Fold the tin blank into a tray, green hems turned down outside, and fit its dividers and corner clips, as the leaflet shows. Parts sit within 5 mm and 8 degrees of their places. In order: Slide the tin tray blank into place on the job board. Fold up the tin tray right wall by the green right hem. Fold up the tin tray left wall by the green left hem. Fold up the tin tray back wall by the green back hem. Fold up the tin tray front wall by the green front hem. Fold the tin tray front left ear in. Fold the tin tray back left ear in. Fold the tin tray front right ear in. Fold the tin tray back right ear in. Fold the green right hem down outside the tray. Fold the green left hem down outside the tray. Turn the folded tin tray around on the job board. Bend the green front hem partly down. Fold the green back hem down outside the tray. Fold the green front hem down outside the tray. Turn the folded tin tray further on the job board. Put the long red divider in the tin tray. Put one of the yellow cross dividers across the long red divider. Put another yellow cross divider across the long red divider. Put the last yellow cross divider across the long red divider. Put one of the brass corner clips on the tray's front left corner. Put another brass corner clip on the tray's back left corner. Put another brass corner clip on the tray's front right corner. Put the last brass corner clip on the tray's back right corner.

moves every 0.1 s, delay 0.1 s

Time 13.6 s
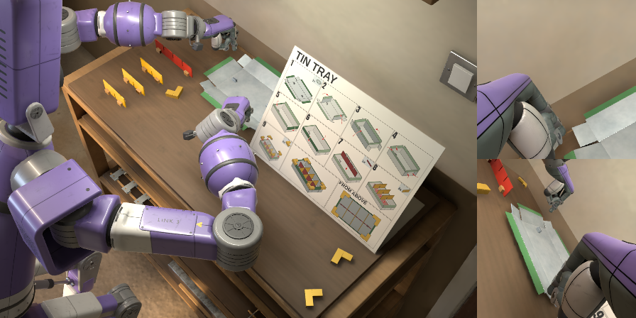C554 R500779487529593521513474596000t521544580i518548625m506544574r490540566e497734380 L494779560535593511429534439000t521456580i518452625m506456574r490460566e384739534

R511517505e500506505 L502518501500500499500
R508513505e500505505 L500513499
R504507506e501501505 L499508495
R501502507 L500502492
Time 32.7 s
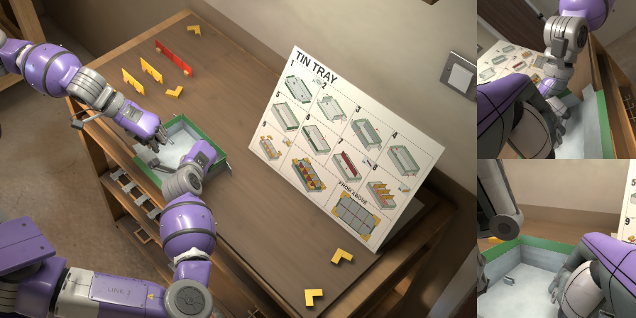C554 R467789470471581552565477572000t521544580i517549623m506544574r490540566e473753353 L446770460528596506414522547000t521456580i518452625m506456574r490460566e349734508

Ri498506503 L489508476505516493500
Ri498505502 L492517484505516493500e494507500
Ri497509503 L496526492505516494500
Ri499503501 L499535498505515494500
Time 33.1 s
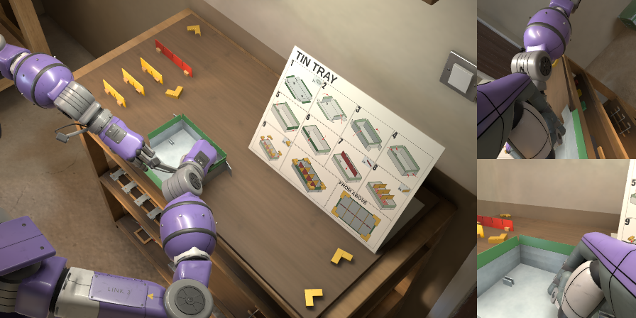C554 R467789470471581552565477572000t521544580i517547623m506544574r490540566e473753353 L440773449540592506431525568000t521456580i518452625m506456574r490460566e346736508

Ri498507502 L501536501503510496500
Ri499501501 L502532503501505499500
Ri499500501 L509521508
Ri498504502 L516507514
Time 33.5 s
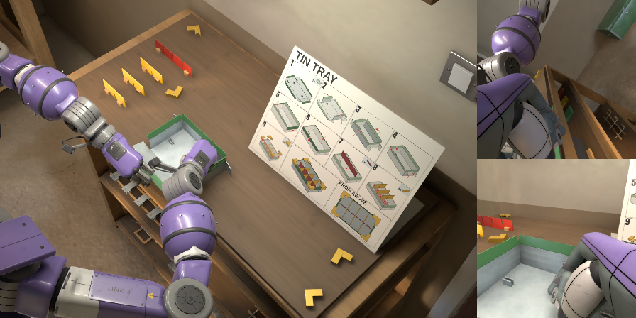C554 R467789470471581552565477572000t521544580i518547623m506544574r490540566e473753353 L440787448546589504445525580000t521456580i518452625m506456574r490460566e345743507

Ri499500500 L517497514500500500500
Ri500498499 L515489512e507489501
L517484516e506487501
L518486517e507489500
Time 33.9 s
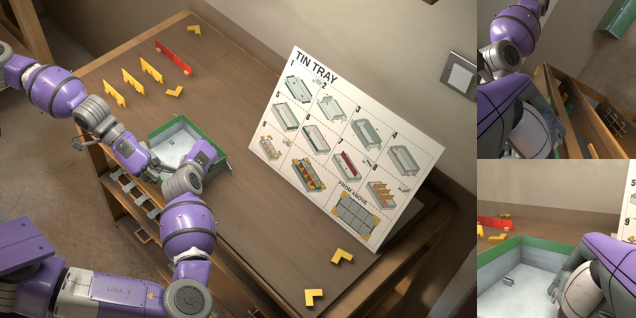C554 R467788470471581552565477572000t521544580i517547624m506544574r490540566e472753353 L445787452546589503446525580000t521456580i518453624m506456574r490460566e348741507

L519490518
Ri500496499 L520494519i499498501
L520498519
Ri501494497 L519502518i499498501
